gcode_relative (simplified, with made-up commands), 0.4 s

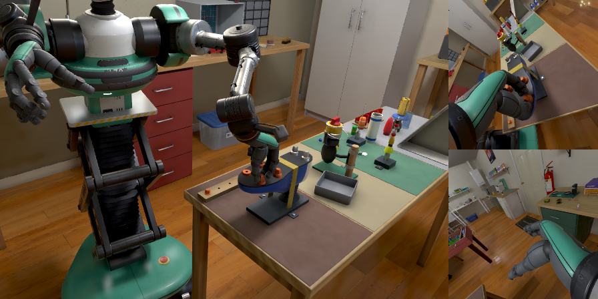R 527 -187 408, 63 56 -54, 69 -72 6, 96, tips 15 -12 123, 21 106 124, 4 106 125, -13 107 122, -28 104 102. L 569 217 167, -1 -1 -100, 30 -95 0, 21, tips 15 -29 124, 24 -65 126, 6 -65 125, -10 -40 66, -22 -39 59. Base. Camera 1136 -254 614, -75 47 -46, 51 86 5

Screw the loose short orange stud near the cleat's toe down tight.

T2 G91 G1 X0.8 Y0.3 Z1.0 A0.2 B0.0 C16.4 S19.9
